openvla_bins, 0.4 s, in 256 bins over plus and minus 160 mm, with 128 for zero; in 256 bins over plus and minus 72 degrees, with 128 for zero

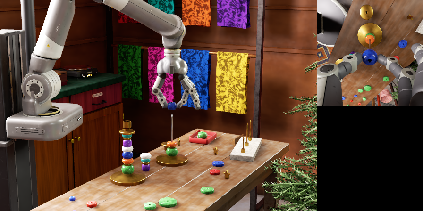R 51 -10 1940, 0 97 23, 100 1 -6, 30, tips 0 -28 176, 30 96 176, 0 25 177, -30 95 176. Camera 669, 0 -97 -23

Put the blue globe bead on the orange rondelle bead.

128 154 133 128 128 128 25 128 128 128 128 128 128 128 128 128 128 128 128
